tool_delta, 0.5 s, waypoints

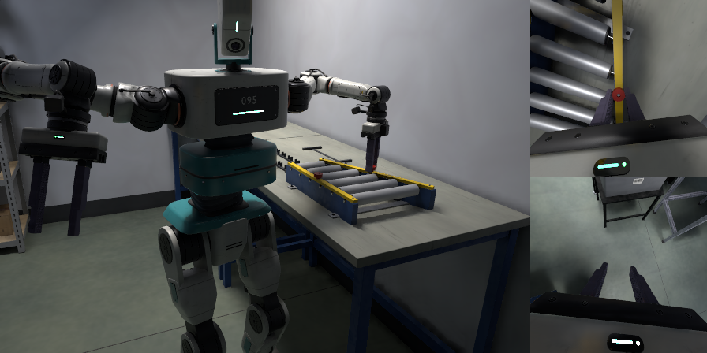R -353 306 624, -6 91 -42, -100 -7 -2, 52. L 389 428 1397, 0 100 0, 60 0 80, 27. Base. Camera 523, 0 32 95, 100 -1 0

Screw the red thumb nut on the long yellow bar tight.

R501499500500500499500 L499500500500500487513 B500500500
